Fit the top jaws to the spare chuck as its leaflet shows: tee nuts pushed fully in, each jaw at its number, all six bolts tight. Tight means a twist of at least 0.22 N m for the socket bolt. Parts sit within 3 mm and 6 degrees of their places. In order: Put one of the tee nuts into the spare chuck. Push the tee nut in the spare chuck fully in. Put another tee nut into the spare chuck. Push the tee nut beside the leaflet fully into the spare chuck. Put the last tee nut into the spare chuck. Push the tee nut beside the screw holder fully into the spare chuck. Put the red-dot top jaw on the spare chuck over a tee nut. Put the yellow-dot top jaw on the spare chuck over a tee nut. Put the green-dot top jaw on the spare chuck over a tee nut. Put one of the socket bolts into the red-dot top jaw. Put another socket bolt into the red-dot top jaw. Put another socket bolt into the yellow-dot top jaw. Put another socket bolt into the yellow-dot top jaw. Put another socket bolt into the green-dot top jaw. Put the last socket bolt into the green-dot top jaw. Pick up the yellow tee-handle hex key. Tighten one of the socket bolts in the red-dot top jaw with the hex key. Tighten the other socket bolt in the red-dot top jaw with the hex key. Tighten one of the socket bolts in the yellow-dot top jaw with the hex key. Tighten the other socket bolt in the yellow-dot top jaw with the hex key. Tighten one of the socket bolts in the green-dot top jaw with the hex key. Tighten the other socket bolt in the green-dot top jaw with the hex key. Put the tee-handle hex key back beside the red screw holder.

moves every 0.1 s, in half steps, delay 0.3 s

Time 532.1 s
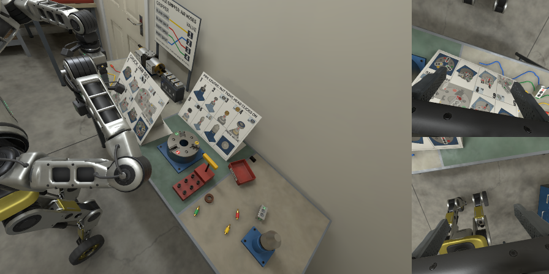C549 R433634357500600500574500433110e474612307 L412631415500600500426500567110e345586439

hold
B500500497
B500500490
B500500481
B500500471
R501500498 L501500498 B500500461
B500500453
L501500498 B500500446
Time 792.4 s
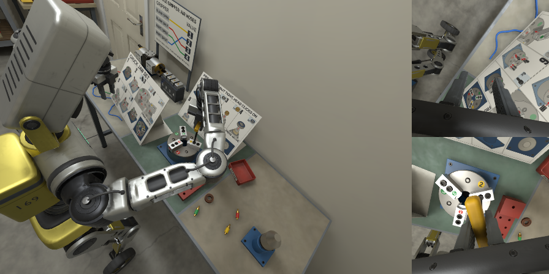C549 R520651388500600500595500470017e525610318 L415655422500600500540500592043e346616434

R500506500
hold
hold
R500498500498548499500
R500498500498598499500e497488500
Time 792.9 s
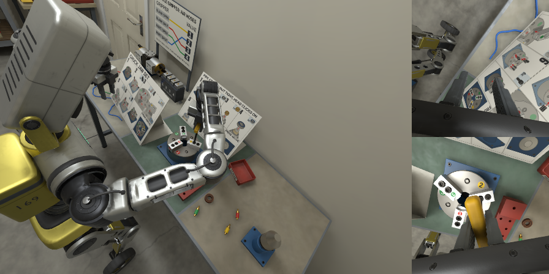C549 R521653388500600500595500470017e525611317 L415655422500600500540500592043e346616434

R500500500500614500500
R500500500500616500500
R500500500500616500500
R500500500500616500500
R500500500502616501500e498488496
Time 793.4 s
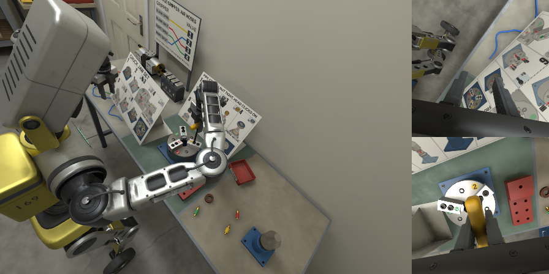C549 R521653388500600500544500410017e525609317 L415655422500600500540500592043e346616434

R500498500502616501500
R500498500500616500500
R500498500500616500500
R498498499500616500500
R498498499501616498500
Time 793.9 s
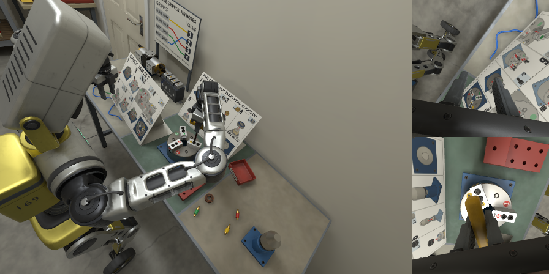C549 R521653388500600500430499428017e524607317 L415655422500600500540500592043e346616434

R499498502500616500500
R500500500500616500500e496484499
R500500500500616500500
R500500500500616500500
R500498500500616500500
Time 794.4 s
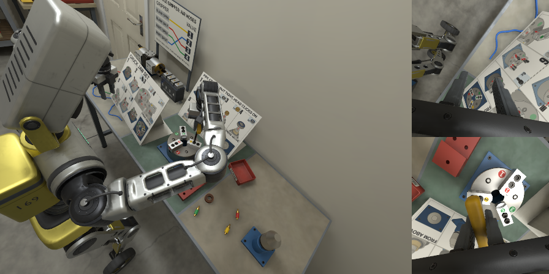C549 R520653388500600500405500531017e523604316 L415655422500600500540500592043e346616434

R499498502500616500500
R500498500501616498500
R500498500501616498500
R500500500500616500500e494482500
R502500501500616500500
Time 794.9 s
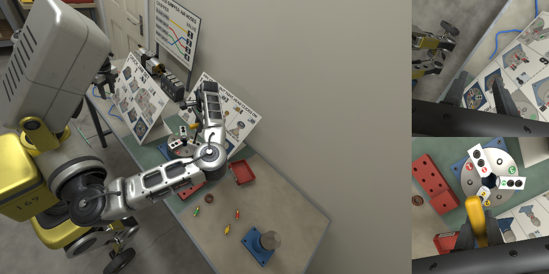C549 R520653388500600500475500597017e523601316 L415655422500600500540500592043e346616434

R500500500500616500500
R500498500500606500500
R500490500
R500484500498494499500
R500486500498440499500
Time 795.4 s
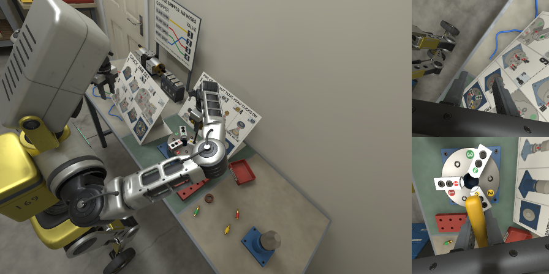C549 R520653388500600500577500564017e521597316 L415655422500600500540500592043e346616434

R500496500500402500500
R500500500500390500500
R500500500500388500500
R500500500500386500500e503508500
R500500500500386500500
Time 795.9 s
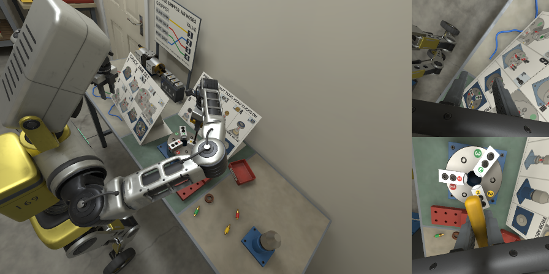C549 R520651388500600500525500597017e522599316 L415655422500600500540500592043e346616434

R500500500500388500500
R500500500500388500500
R500500500500386500500
R500500500500386500500
R500500500500386500500
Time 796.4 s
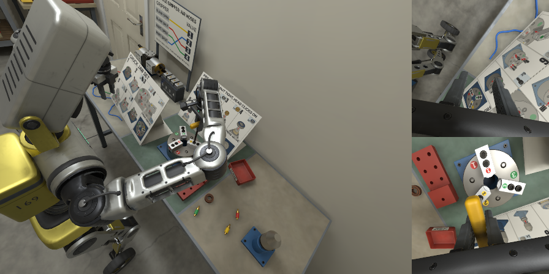C549 R520651388500600500426500567017e523602316 L415655422500600500540500592043e346616434

R501500498500386500500
R501500498500388500500e502504501
R500500500500388500500
R499500502500386500500
R500500500500386500500
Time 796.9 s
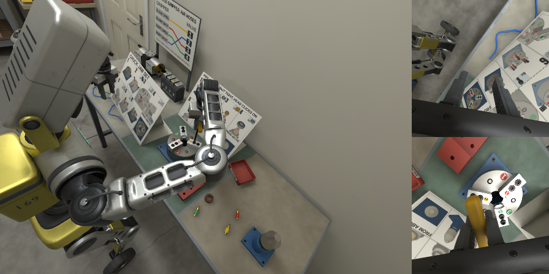C549 R521651388500600500406500465017e524605317 L415655422500600500540500592043e346616434

R500500500500386500500
R500500500500386500500
R500500500500386500500
R500500500498386499500
R500498500498386499500e499500502
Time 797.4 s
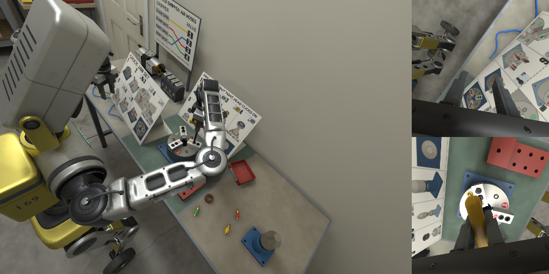C549 R521651388500600500488500401017e524608317 L415655422500600500540500592043e346616434

R500500500500388500500
R500500500500388500500
R500500500500394500500
R499502502500434500500
R500506500500478500500
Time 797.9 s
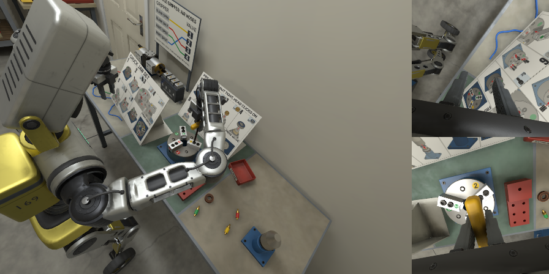C549 R521651388500600500582500443017e525610318 L415655422500600500540500592043e346616434

R500508500
R500508500
R500506500500500500500
hold
hold
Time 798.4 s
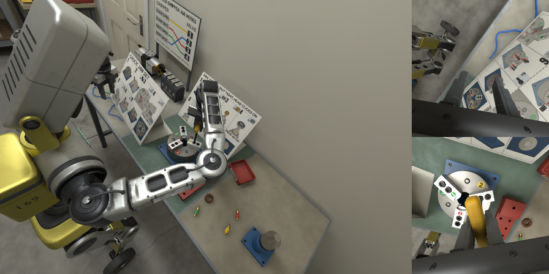C549 R521653388500600500595500470017e525611318 L415655422500600500540500592043e346616434

hold
R500498500500548500500
R500498500500598500500
R500498500500614500500e498488496
R500498500500616500500
R500498500500616500500
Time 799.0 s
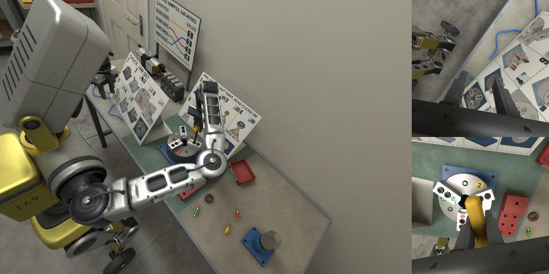C549 R521653388500600500578500437017e525611318 L415655422500600500540500592043e346616434

R500498500500616500500
R498498499500616500500
R498498499500616500500
R500498500500616500500
R500498500500616500500e497486497
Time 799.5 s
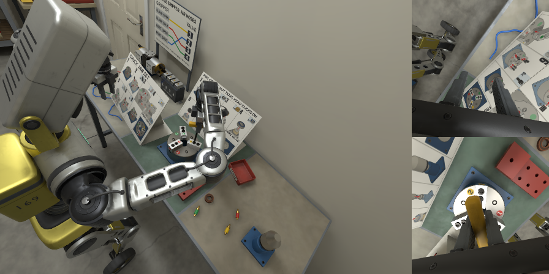C549 R521653388500600500468500405017e525609317 L415655422500600500540500592043e346616434

R500498500500616500500
R498498499500616500500
R499498502501616498500
R499498502500616500500
R500498500500616500500
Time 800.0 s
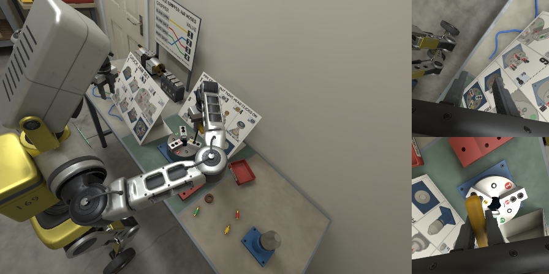C549 R521653388500600500403500476017e524606317 L415655422500600500540500592043e346616434

R500498500501616498500e497484495
R500498500501616498500
R500498500500616500500
R500498500500616500500
R500498500500616500500
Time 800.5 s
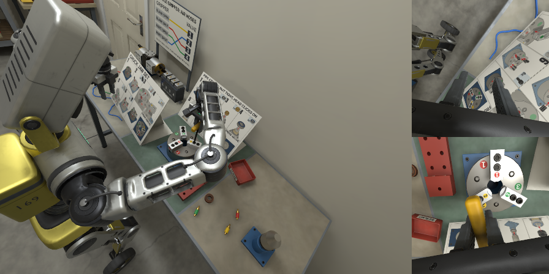C549 R520653388500600500436500577017e523603316 L415655422500600500540500592043e346616434

R500498500500616500500e494482500
R500498500500616500500
R499498502498616499500
R499498502498606499500
R500490500
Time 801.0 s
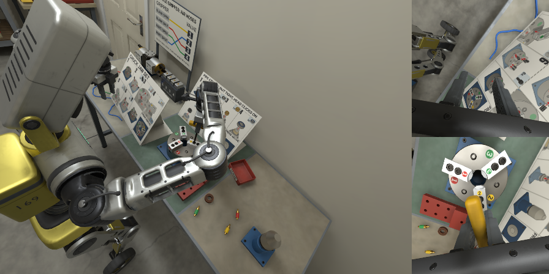C549 R521653388500600500540500592017e522600316 L415655422500600500540500592043e346616434

R500484500500494500500
R500488500500440500500
R501498498500404500500
R501500498500390500500
R500500500500386500500
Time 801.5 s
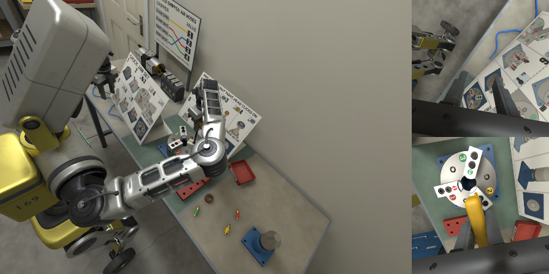C549 R520651389500600500562500578017e521598317 L415655422500600500540500592043e346616434

R498500499500386500500e503508500
R500500500500388500500
R500498500500386500500
R500500500500386500500
R500502500500388500500
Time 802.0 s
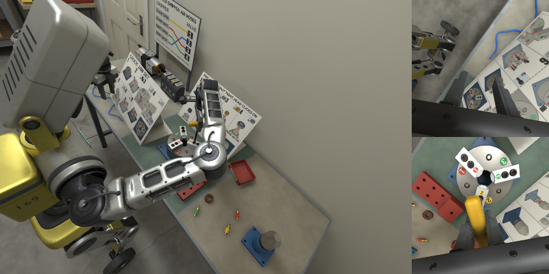C549 R520651388500600500451500587017e523602316 L415655422500600500540500592043e346616434

R500500500500386500500
R500500500500386500500
R500500500500386500500e501504498
R500498500500386500500
R500498500500388500500
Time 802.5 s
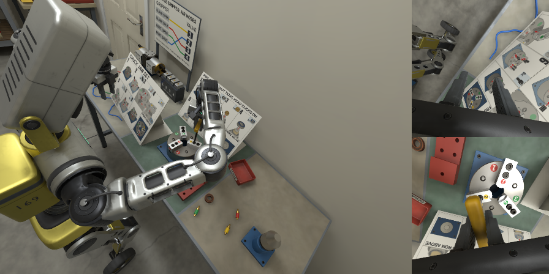C549 R520651388500600500400500497017e524605317 L415655422500600500540500592043e346616434

R500500500500388500500
R501500498499386502500
R500500500499386502500
R499500502500386500500
R500500500500386500500
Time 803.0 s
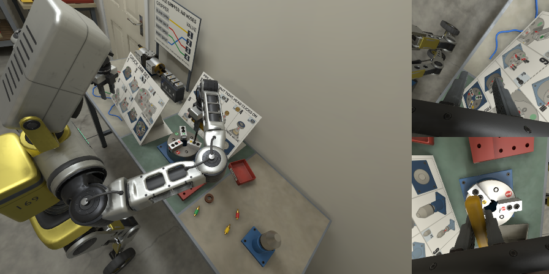C549 R521651388500600500447500415017e524607317 L415655422500600500540500592043e346616434

R500500500500386500500
R500500500500386500500e500500500
R500500500500386500500
R500498500500386500500
R500500500500396500500
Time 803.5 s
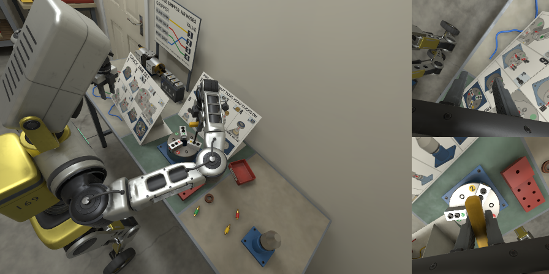C549 R521652388500600500551500414017e524609318 L415655422500600500540500592043e346616434

R500502500500436500500
R500506500500478500500
R500508500500496500500
R500508500
R500506500
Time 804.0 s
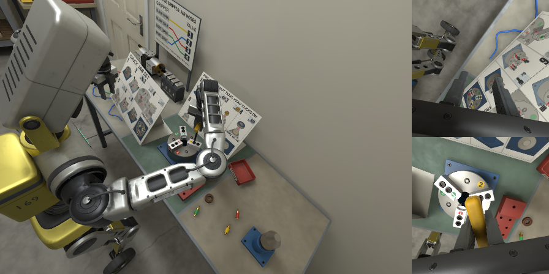C549 R521652388500600500595500470017e525611318 L415655422500600500540500592043e346616434

hold
hold
hold
R500500500500550500500
R500500500500598500500
R498500499500614500500
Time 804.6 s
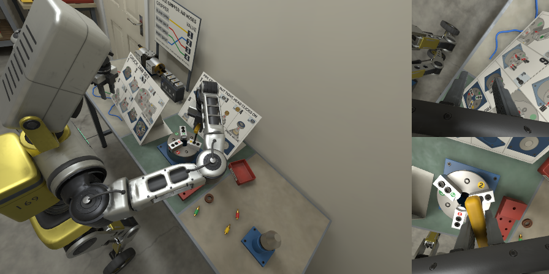C549 R521653388500600500595500470017e525612318 L415655422500600500540500592043e346616434

R498500499500616500500e498488499
R500500500500616500500
R500500500500616500500
R500500500500616500500
R500500500500614500500
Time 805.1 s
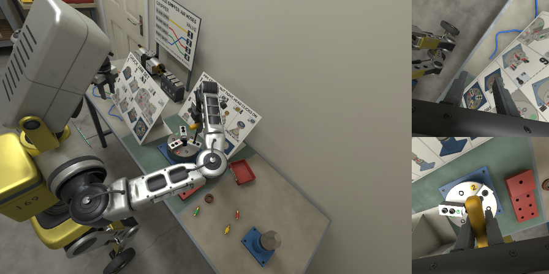C549 R521653388500600500533500406017e525610317 L415655422500600500540500592043e346616434

R500500500500616500500
R500500500500616500500
R498500499500616500500e498486496
R498500499500616500500
R499500502500616500500
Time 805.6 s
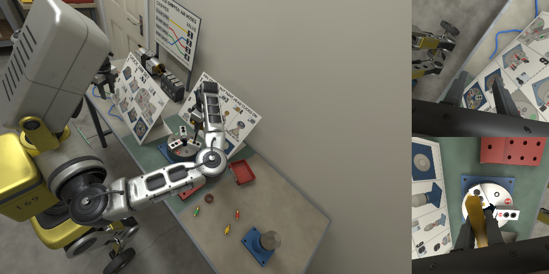C549 R521654388500600500430500428017e524608317 L415655422500600500540500592043e346616434

R499500502500616500500
R499498502500616500500
R500498500503616500500
R500498500503616500500
R500498500500616500500e496484499
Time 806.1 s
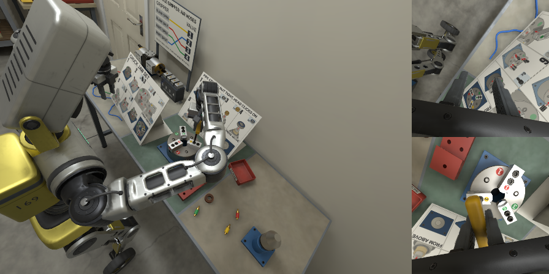C549 R520654388500600500409500541017e524605317 L415655422500600500540500592043e346616434

R499498502500616500500
R499500502500616500500
R500500500500616500500
R500500500500616500500
R500498500500616500500e493482499
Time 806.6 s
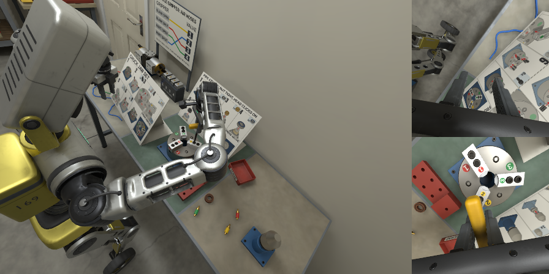C549 R520654388500600500486500599017e523602316 L415655422500600500540500592043e346616434

R500498500500606500500
R500490500
R500484500500494500500
R500488500500440500500
R500496500500402500500
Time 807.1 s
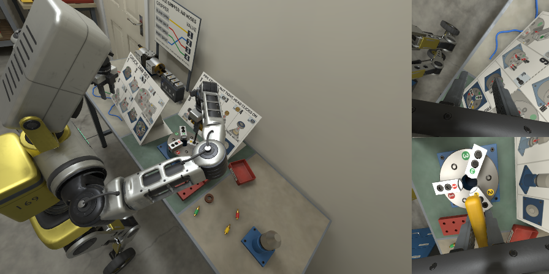C549 R520653388500600500577500564017e522599316 L415655422500600500540500592043e346616434

R500500500500388500500
R500500500500388500500
R500500500500388500500
R500500500501388498500
R501500498501386498500
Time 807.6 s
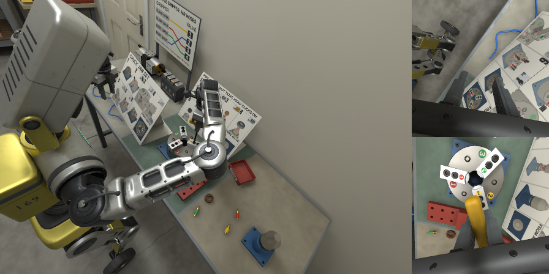C549 R520652388500600500503500600017e523602316 L415655422500600500540500592043e346616434

R501500498500386500500e502504501
R500500500500388500500
R499500502500386500500
R500500500500386500500
R500500500500386500500
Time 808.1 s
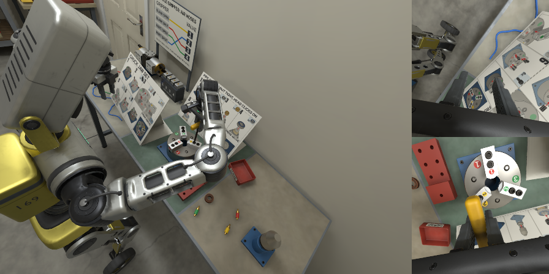C549 R521652388500600500419500558017e524604316 L415655422500600500540500592043e346616434

R500500500500386500500
R500500500500388500500
R500498500500388500500
R500500500500386500500
R500500500500386500500e500504503
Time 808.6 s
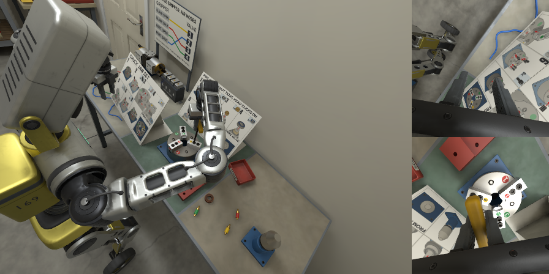C549 R520652388500600500416500445017e524607317 L415655422500600500540500592043e346616434

R500500500500386500500
R500498500500386500500
R500500500500386500500
R500500500500386500500
R500500500500386500500
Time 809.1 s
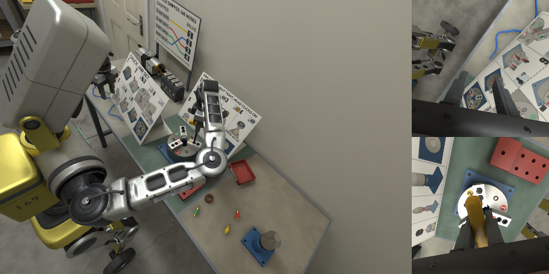C549 R520652388500600500499500400017e525609317 L415655422500600500540500592043e346616434

R500500500500388500500e500500500
R500500500498396499500
R500502500500434500500
R500506500500476500500
R500508500
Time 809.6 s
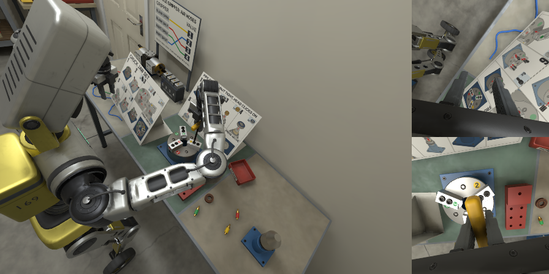C549 R521652388500600499592500460017e525611318 L415655422500600500540500592043e346616434

R500508500
hold
R500502500
hold
hold
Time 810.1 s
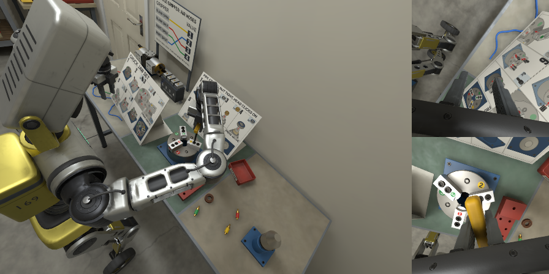C549 R521654388500600499595500470017e525612318 L415655422500600500540500592043e346616434

R500498500500550500500
R500498500500598500500
R498498499500614500500
R498498499500616500500
R498498499500616500500
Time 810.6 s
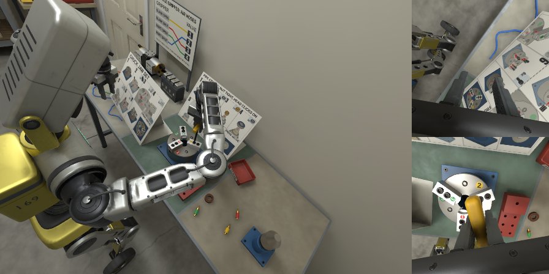C549 R521654388500600499571500429017e525612318 L415655422500600500540500592043e346616434

R500500500500616500500e498488496
R500500500502616501500
R500500500502616501500
R499498502500616500500
R499498502500616500500
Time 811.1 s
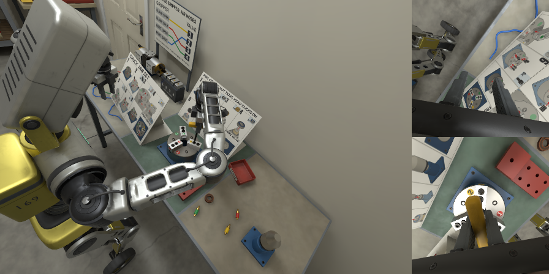C549 R521654388500600500478500402017e525609317 L415655422500600500540500592043e346616434

R497498500502616501500
R498498499503616500500
R499498502502616501500e498488496
R499500502502616501500
R499500502500616500500
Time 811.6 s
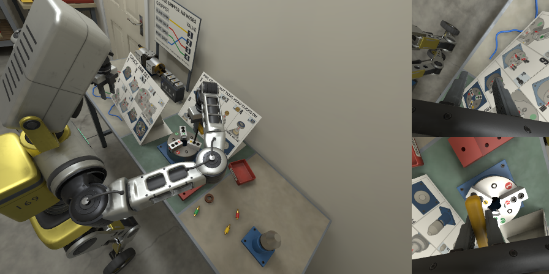C549 R520654388500600500401500487017e525608317 L415655422500600500540500592043e346616434

R499500502500616500500
R500500500502616501500
R500500500502616501500e497484497
R499498502500616500500
R499498502500616500500
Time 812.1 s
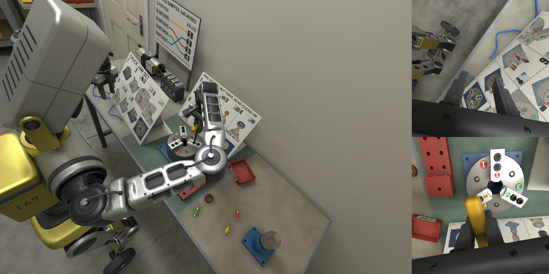C549 R520654388500600500436500577017e524605316 L415655422500600500540500592043e346616434

R500498500500616500500
R500498500502616501500
R500498500500616500500
R500498500500606500500
R500490500500554500500
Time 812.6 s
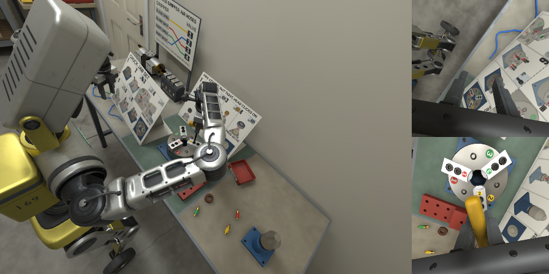C549 R520654388500600500540500592017e523602316 L415655422500600500540500592043e346616434

R500484500500494500500
R500488500500440500500
R500496500500402500500
R500500500500390500500
R500500500500388500500
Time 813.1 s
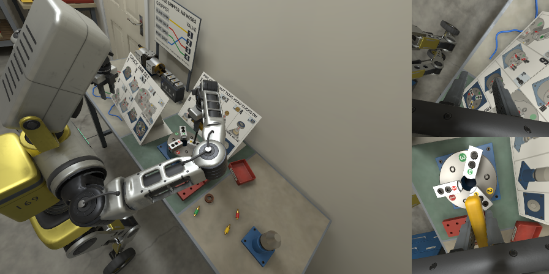C549 R520652388500600500554500584017e522600316 L415655422500600500540500592043e346616434

R500500500500386500500e502506501
R501500498501386498500
R500500500501388498500
R500500500500388500500
R500500500500386500500
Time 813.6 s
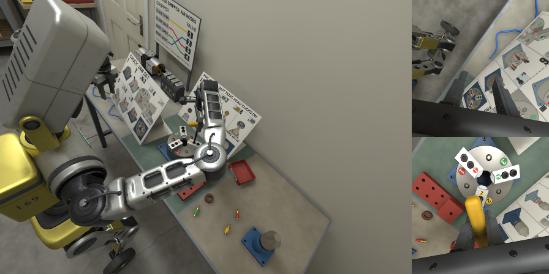C549 R520652388500600501451499587017e523603316 L415655422500600500540500592043e346616434

R500500500500386500500
R500500500500386500500
R500500500500386500500
R500500500500386500500e500502500
R500500500500388500500
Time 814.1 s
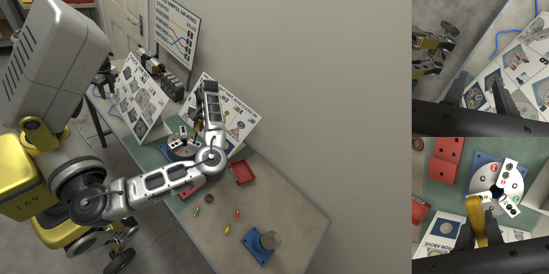C549 R520652388500600500400500496017e524607317 L415655422500600500540500592043e346616434

R500500500500388500500
R500500500500386500500
R500500500500386500500
R500498500500386500500
R500498500500386500500
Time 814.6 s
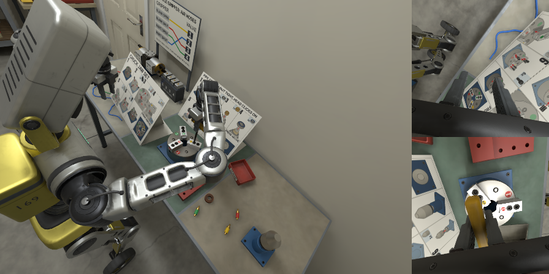C549 R520652388499600500447500415017e524609317 L415655422500600500540500592043e346616434

R500500500500386500500
R500502500500386500500
R500500500500386500500
R500500500500386500500e500498500
R500500500500396500500
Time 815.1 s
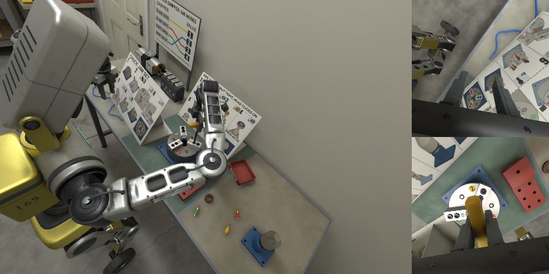C549 R521652388500600500551500414017e525611318 L415655422500600500540500592043e346616434

R500502500500436500500
R500506500500478500500
R500508500
R500508500500508500500
R500506500500548500500
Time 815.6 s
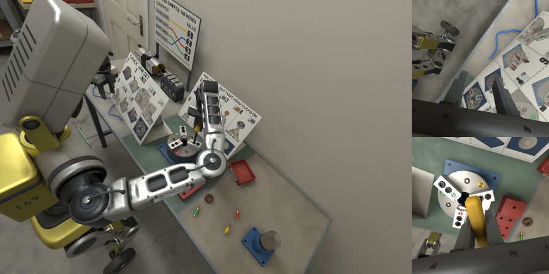C549 R520653388500600500595500470017e525612318 L415655422500600500540500592043e346616434

R498500499500592500500
R498500499500612500500
R500500500500614500500
R500500500499614502500
R500500500500606500500
